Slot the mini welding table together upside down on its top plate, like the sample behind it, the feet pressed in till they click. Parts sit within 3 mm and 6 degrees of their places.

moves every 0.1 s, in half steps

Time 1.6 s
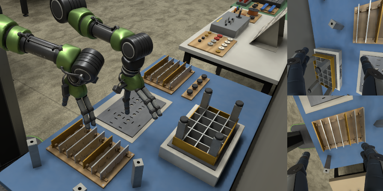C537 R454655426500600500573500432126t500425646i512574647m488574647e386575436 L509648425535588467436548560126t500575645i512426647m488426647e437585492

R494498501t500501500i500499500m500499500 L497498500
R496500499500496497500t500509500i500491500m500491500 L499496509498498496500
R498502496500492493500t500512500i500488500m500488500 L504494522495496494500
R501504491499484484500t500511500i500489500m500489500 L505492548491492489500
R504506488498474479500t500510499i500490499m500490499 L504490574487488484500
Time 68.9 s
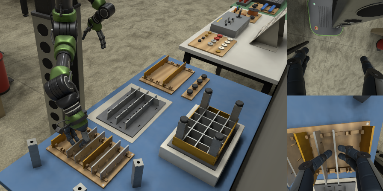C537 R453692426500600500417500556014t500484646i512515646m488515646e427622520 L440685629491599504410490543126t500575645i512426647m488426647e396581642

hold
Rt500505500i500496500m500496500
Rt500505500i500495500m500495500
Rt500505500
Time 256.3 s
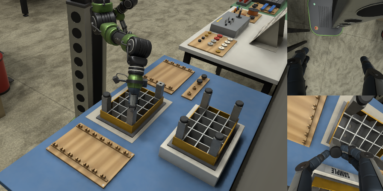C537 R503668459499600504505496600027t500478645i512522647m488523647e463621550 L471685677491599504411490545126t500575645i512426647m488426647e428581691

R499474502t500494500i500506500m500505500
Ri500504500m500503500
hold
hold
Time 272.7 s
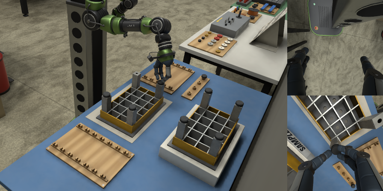C537 R535665508499600500455499589011t500484645i512514646m488511647e453622564 L472686677491599504411490545126t500575645i512426647m488426647e428581691

R500518500t500504500m500498500
R500522500t500504500
R499528502t500502500i500498500m500498500
R498530499t500507497i500495498m500495498
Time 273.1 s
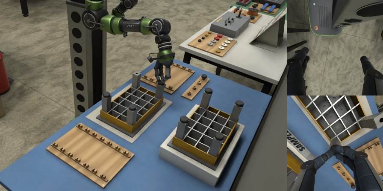C537 R535666508500600500455500589004t500488645i512509646m488508645e453622564 L471686677491599504411490545126t500575645i512426647m488426647e428581691

Rt500504498i500497500m500497500
Rm500498500
hold
hold
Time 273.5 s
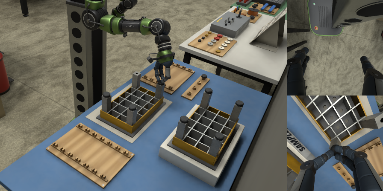C537 R535667508500600500455500589001t500488644i512507644m488505644e453622564 L471686677491600504411490545126t500575645i512426647m488426647e428581691

R498508499t500501500i500502502m500503502
R498492499t500491501i500513503m500514503
R500476500t500479502i500520503m500519503
R505464503t500476501i500526502m500525502
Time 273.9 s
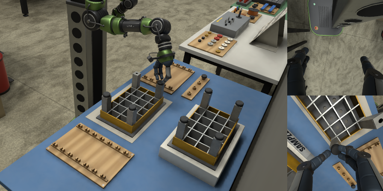C537 R535665508499600501455499589026t500476646i512520647m488518647e453622564 L472686677491599504411490545126t500575645i512426647m488426647e428581691

R527468524500494500500i500521500m500523500
R553478550500488500500m500515499
R580490574500484500500i500506500m500508500
R597496588500480500500
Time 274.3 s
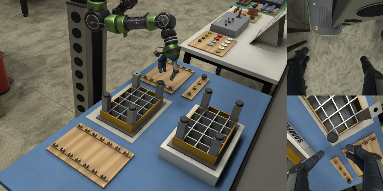C537 R543662516499600500450500586055t500464646i512536647m488536647e456622563 L471685677491599504411490545126t500575645i512426647m488426647e428581691

R605500594500478500500
R608502596501476498500
R607500598501478498500
R606500599501478498500
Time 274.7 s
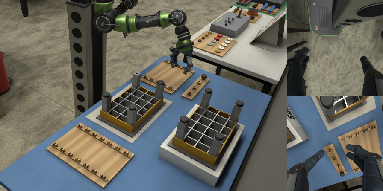C537 R561662531499600500439500579056t500463646i512536647m488536647e465622560 L472685677491599504411490545126t500575645i512426647m488426647e428581691

R605498598501478498500
R606498597501476498500
R606498597503476500500
R606498597503476500500
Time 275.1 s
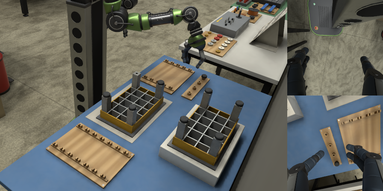C537 R578662547499600500429500571056t500463646i512536647m488536647e479620561 L472685677491599504411490545126t500575645i512426647m488426647e428581691

R606500597501478498500
R606500597501478498500
R604502595501478498500
R599508592501478498500
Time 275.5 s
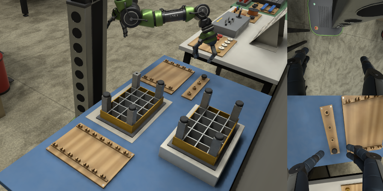C537 R595662562499600500421499561056t500463646i512536647m488536647e494615565 L472686677491599504411490545126t500575645i512426647m488426647e428581691

R582530578501482498500
R562552558501486498500
R535570534
R516576516
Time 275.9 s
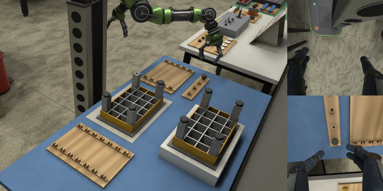C537 R605670572499600500417499555056t500463646i512536647m488536647e505609569 L472686677491599504411490545126t500575645i512426647m488426647e428581691

R502578504
R500576500
R498576499
R497572498
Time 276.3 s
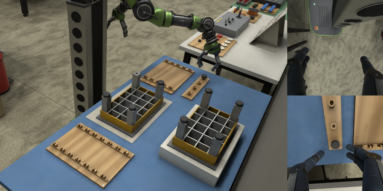C537 R606683572499600500417499555056t500463646i512536647m488536647e508607569 L472686677491599504411490545126t500575645i512426647m488426647e428581691

R496556499
R498538499
R497520500
hold
